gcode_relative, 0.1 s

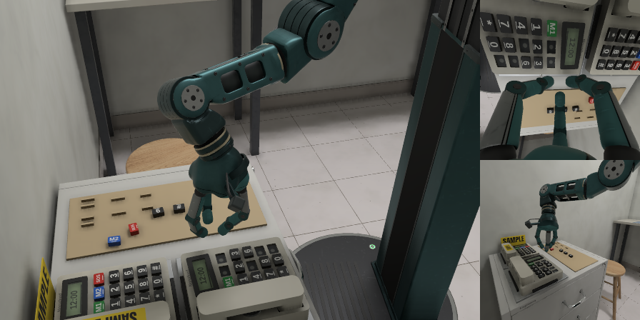R 431 283 104, 15 3 -99, 96 -26 14, 23, tips 0 -20 152, 17 10 152, -17 10 152. Base. Camera 411 914 696, -4 -81 -58, -100 5 0

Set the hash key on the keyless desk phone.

G91 G1 X8.6 Y-11.1 Z0.1 A-0.9 B-1.3 C6.9 S25.0
